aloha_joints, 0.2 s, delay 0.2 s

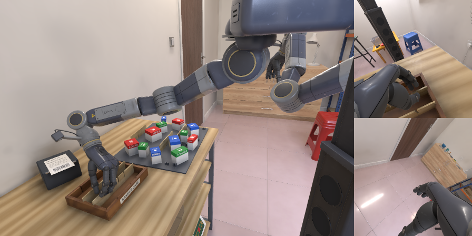R joints -54 64 46 97 -49 -97 -16, 532 -64 1059, 0 0 -100, 100 0 0, 96, tips 15 -12 123, 21 106 124, 4 106 125, -13 107 122, -28 104 102. L joints 62 63 71 40 -96 -106 152, 27 645 837, -35 8 -93, 38 92 -6, 12, tips 15 -33 124, 24 -60 125, 6 -60 125, -10 -41 61, -22 -40 55. Torso joints 581. Base. Camera -450 377 1259, 93 4 -37, 2 -100 -5
[1.078, 1.102, 1.248, 0.695, -1.683, -1.844, 2.660, 0.12, 0.015, -0.033, 0.124, 0.024, -0.060, 0.125, 0.006, -0.060, 0.125, -0.010, -0.041, 0.061, -0.022, -0.040, 0.055, -0.948, 1.120, 0.808, 1.696, -0.853, -1.691, -0.273, 1.00, 0.015, -0.012, 0.123, 0.021, 0.106, 0.124, 0.004, 0.106, 0.125, -0.013, 0.107, 0.122, -0.028, 0.104, 0.102, 0.581, 0.000, 0.000, 0.000]

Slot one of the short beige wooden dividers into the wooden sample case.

[0.634, 0.911, 1.171, 1.193, -1.675, -1.713, 2.139, 0.13, 0.015, -0.033, 0.124, 0.024, -0.060, 0.125, 0.006, -0.060, 0.125, -0.010, -0.041, 0.064, -0.022, -0.040, 0.059, -0.950, 1.119, 0.808, 1.698, -0.853, -1.692, -0.272, 1.00, 0.015, -0.012, 0.123, 0.021, 0.106, 0.124, 0.004, 0.106, 0.125, -0.013, 0.107, 0.122, -0.028, 0.104, 0.102, 0.581, 0.000, 0.000, 0.000]
